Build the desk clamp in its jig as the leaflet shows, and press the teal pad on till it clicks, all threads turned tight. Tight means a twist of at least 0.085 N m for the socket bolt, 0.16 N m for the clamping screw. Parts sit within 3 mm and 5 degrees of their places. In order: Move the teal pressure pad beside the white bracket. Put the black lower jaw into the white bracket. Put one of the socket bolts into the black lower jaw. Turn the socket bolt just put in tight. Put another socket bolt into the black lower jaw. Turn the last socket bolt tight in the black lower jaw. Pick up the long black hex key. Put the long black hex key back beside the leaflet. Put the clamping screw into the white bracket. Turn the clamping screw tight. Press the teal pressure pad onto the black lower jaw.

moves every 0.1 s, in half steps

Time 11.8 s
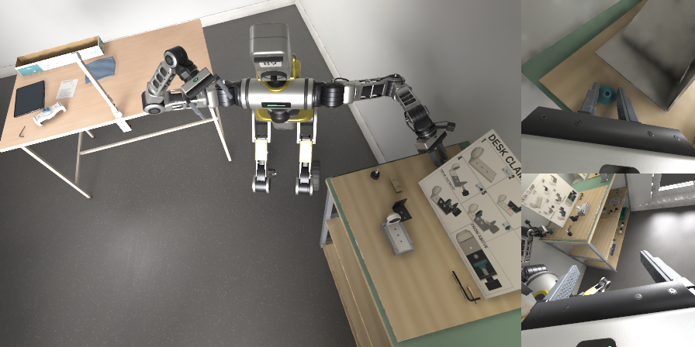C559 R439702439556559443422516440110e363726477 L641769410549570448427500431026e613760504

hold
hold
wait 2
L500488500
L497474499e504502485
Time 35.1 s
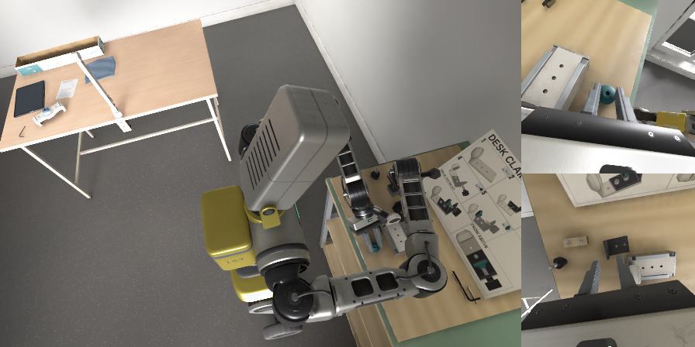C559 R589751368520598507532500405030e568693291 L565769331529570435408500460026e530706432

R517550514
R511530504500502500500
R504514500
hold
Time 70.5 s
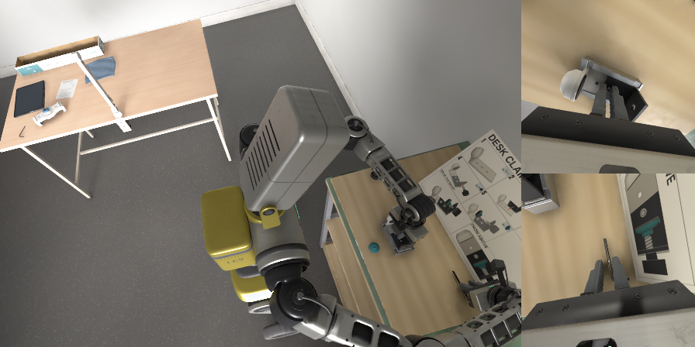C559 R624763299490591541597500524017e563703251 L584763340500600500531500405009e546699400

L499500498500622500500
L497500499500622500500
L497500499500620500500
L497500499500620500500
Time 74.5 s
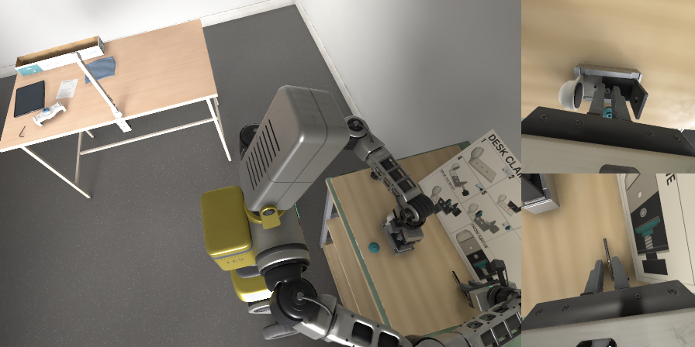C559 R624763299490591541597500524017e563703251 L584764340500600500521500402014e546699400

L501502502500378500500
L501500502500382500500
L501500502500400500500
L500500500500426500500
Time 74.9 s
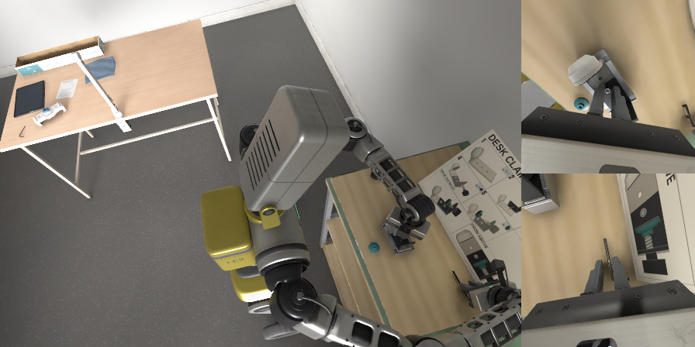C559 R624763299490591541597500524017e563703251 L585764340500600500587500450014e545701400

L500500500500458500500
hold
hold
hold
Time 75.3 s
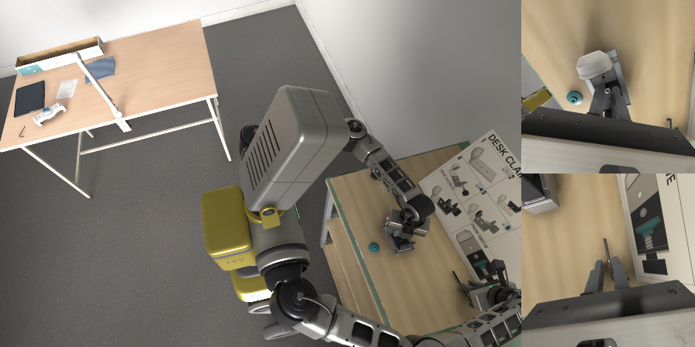C559 R624763299490591541597500524017e563703251 L585764340500600500594500467014e545701400

L500500500500488500500
L500500500500488500487
L500500500500534500500
L500500500500588500500
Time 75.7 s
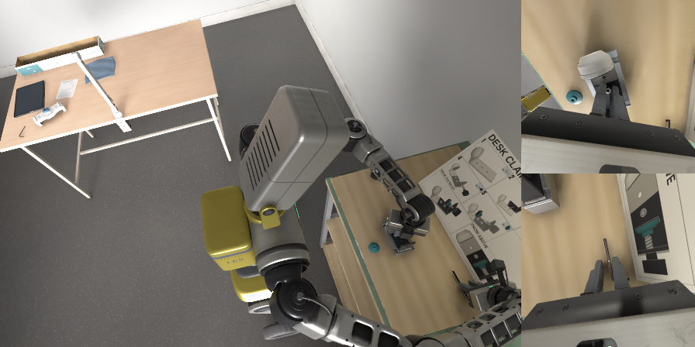C559 R624763299490591541597500524017e563703251 L584764340500600500593500462009e545701400

L499500498500614500500
L499500498500620500500
L499500498500622500500
L499500498500622500500
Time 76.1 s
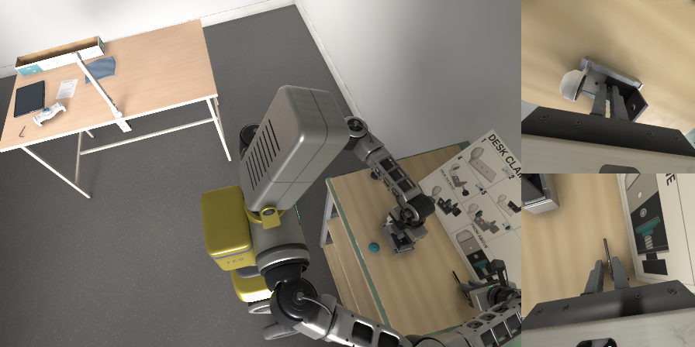C559 R624763299490591541597500524017e563703251 L584764340500600500531500405009e546699400

L497500499500622500500
L497500499500620500500
L497500499500620500500
L498500501500622500500
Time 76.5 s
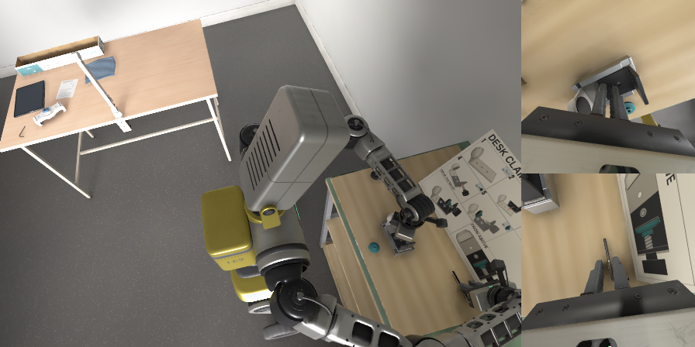C559 R624763299490591541597500524017e563703251 L584764340500600500446500416009e546698400

L498500501500622500500
L498500501502620499500
L498500501502620499500
L498500501501622502500
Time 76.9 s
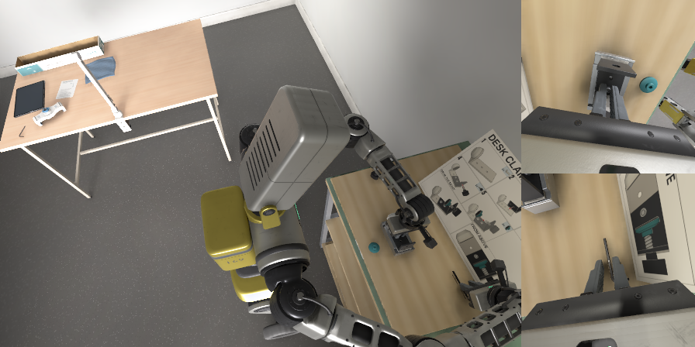C559 R624763299490591541597500524017e563703251 L584764340501600500401501490009e546697400

L498500501501622502500
L496500502500620500500
L499500503500620500500
L499500503501622502500
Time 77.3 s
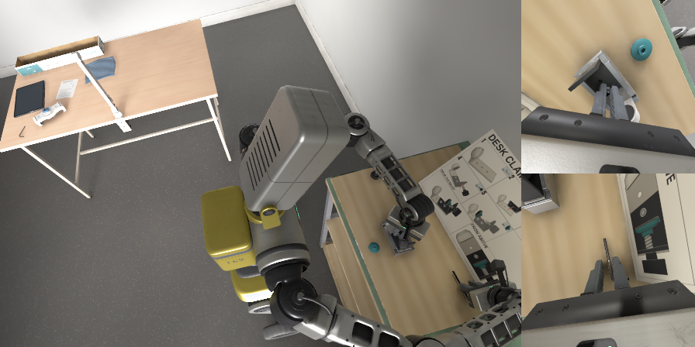C559 R624763299490591541597500524017e563703251 L584764340500600499430501571009e546696401

L499500503503622501500
L499500503502620499500
L499500503500620500500
L501500502501618502500
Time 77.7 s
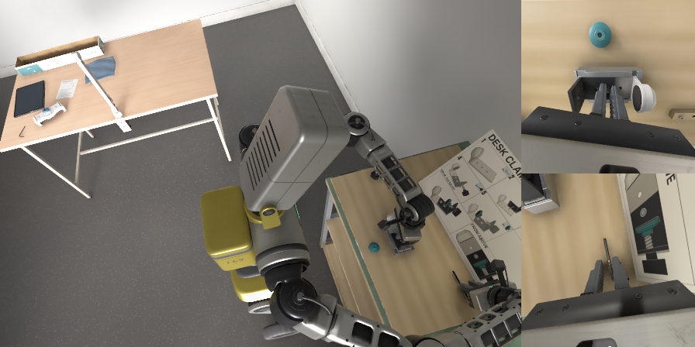C559 R624763299490591541597500524017e563703251 L584764340500600499511501599009e547695400

L501500502502600499500
L501500502502578499500
L501500502500554500500
L501500502500536500510
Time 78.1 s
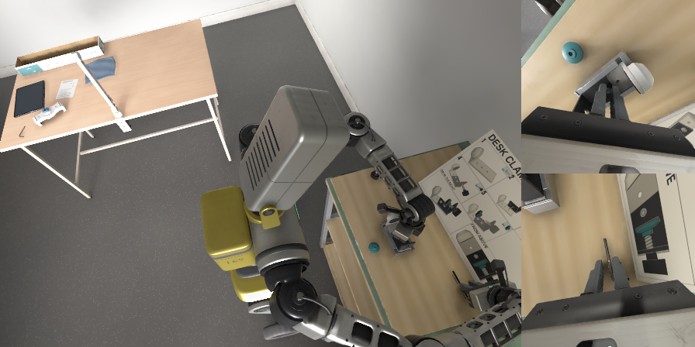C559 R624763299490591541597500524017e563703251 L584764340500600500565500576009e547694400

L501500502500518500505
hold
hold
hold
hold
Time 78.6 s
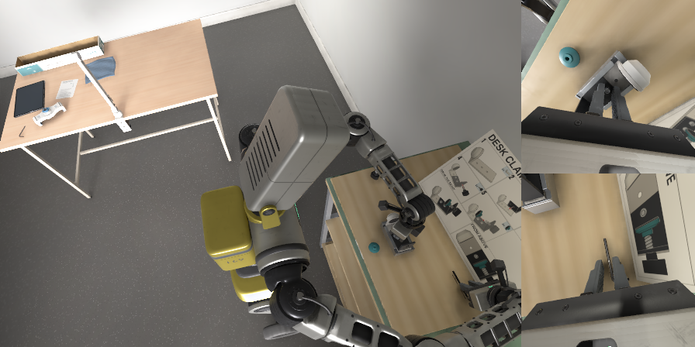C559 R624763299490591541597500524017e563703251 L584764341500600500571500570014e547694400

L499500498500450500500
L499500498500402500500
L500500500500382500500
L498500501500380500500
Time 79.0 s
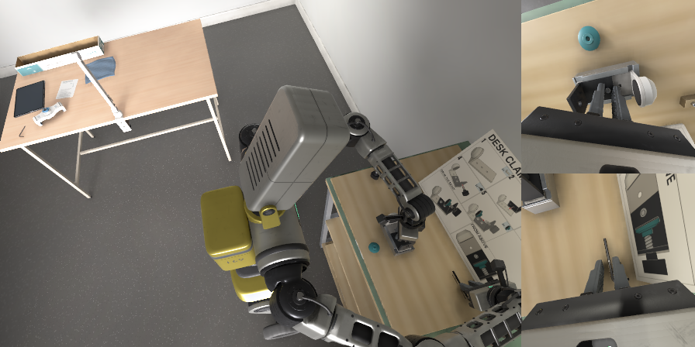C559 R624763299490591541597500524017e563703251 L584764340500600500511500599014e547695400

L498500501500378500500
L500500500500382500500
L500500500500402500500
L500500500500436500486
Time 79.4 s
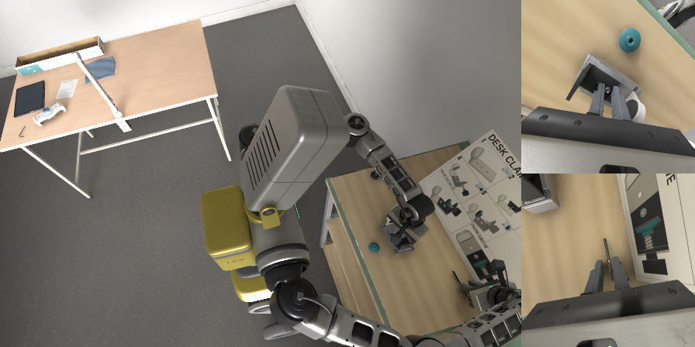C559 R624763299490591541597500524017e563703251 L584764340500600500438500579013e546696400

L500500500500510500500
L499500503500582500500
L498500501500616500500
L499500503500622500500
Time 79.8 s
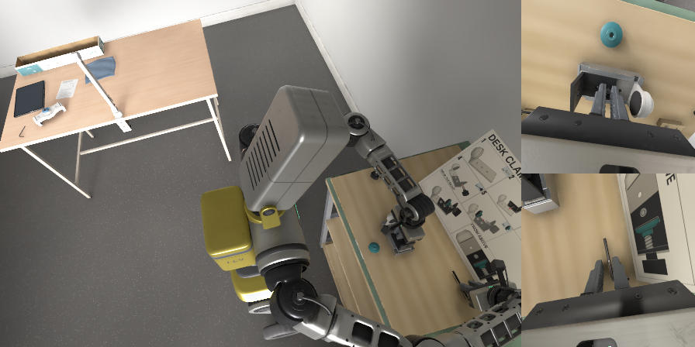C559 R624763299490591541597500524017e563703251 L584764340500600500490500600010e546695400

L501500502502624499500
L501500502502618499500
L501500502502596499500
L501500502500572500510
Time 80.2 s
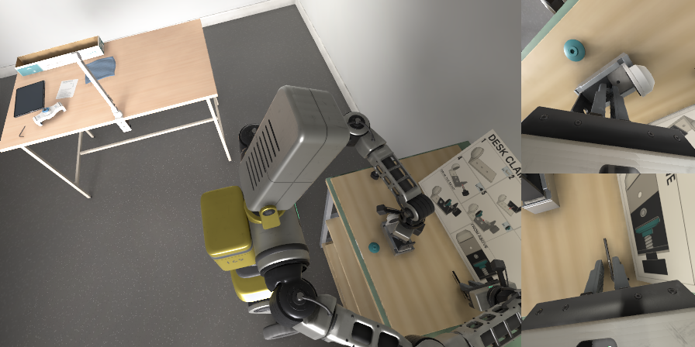C559 R624763299490591541597500524017e563703251 L584764340500600500563500578010e547694400

L503500501500540500505
L502500499500514500500
hold
hold
hold
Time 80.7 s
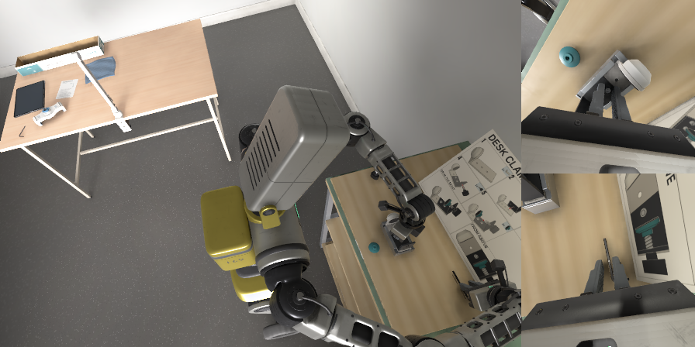C559 R624763299490591541597500524017e563703251 L584764340500600500571500570015e547694400

L500488500
L500474500
L501450502
L501432508500492500510
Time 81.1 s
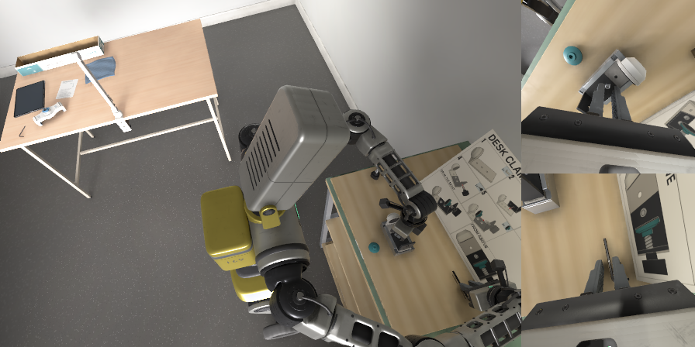C559 R624763299490591541597500524017e563703251 L584758340500600500571500570015e547691401

L508434538500458500500
L516452570501422502500
L519478592501398502500
L523500599500390500500
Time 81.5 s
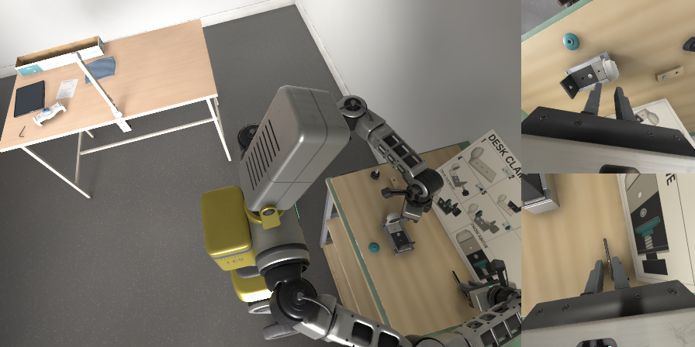C559 R624763299490591541597500524017e563703251 L587747353500600500529500596025e544686411

L522514602500386500500
L523518601500386500500
L523524599500386500500e476504548
L521530596500392500500
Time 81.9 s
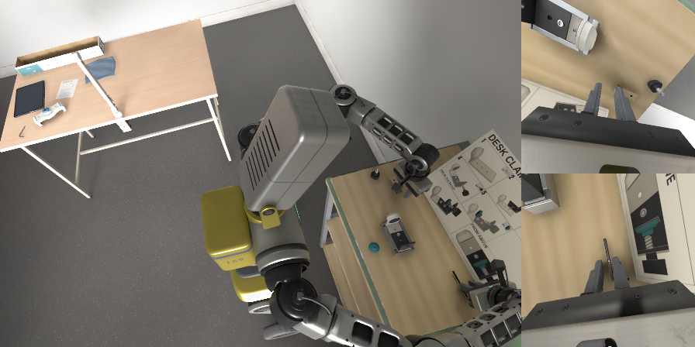C559 R624763299490591541597500524017e563703251 L592751375500600500448500585025e539687423

L516542576500414500500
L512550552500442500500
L507544525500470500500
L501530508
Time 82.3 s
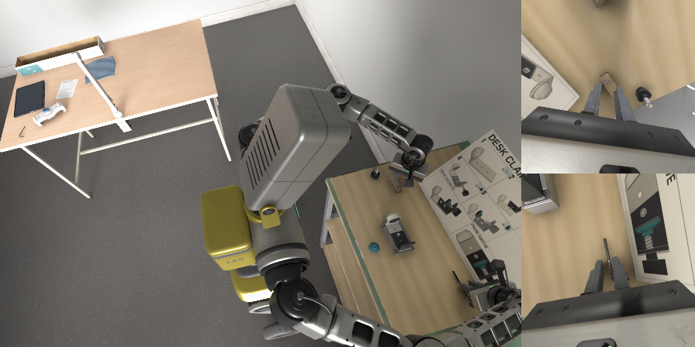C559 R624763299490591541597500524017e563703251 L595760387500600499415500552025e536691427

L499516498
hold
L500500500
hold
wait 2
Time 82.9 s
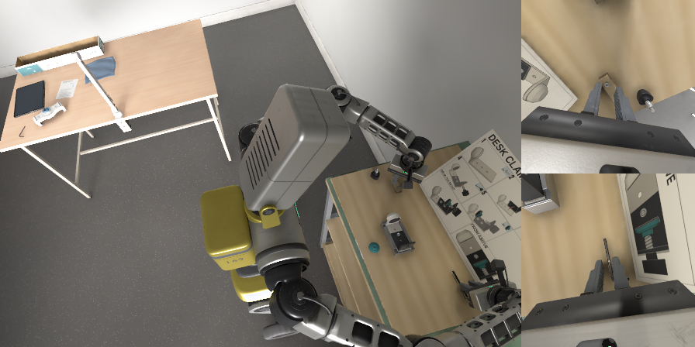C559 R624763299490591541597500524017e563703251 L595762387500600500415500552025e536692427

L502512499
L503522501502502499500
L503524501
L503518501
